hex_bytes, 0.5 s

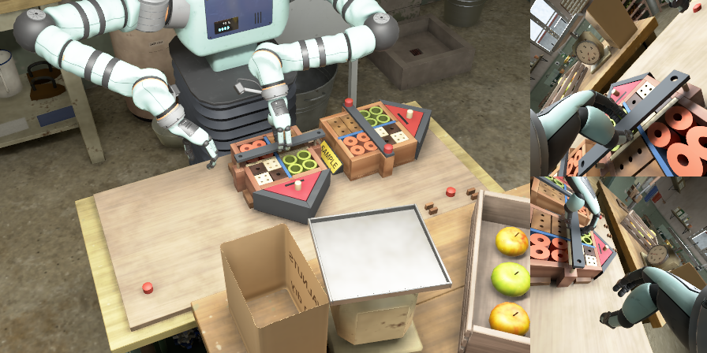R -186 929 1031, 1 100 0, 88 0 -47, 40, tips 13 13 105, 20 65 106, 5 65 106. L -3 974 1131, 0 100 0, -38 0 92, 20, tips 13 -23 104, 21 -55 105, 6 -55 105. Base. Camera 1107, -3 69 72, 100 4 0

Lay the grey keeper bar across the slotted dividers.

8048047FE80080080082380080080080080080080080080085083583A7FB7F980FF08800800800800800800800800800800800800
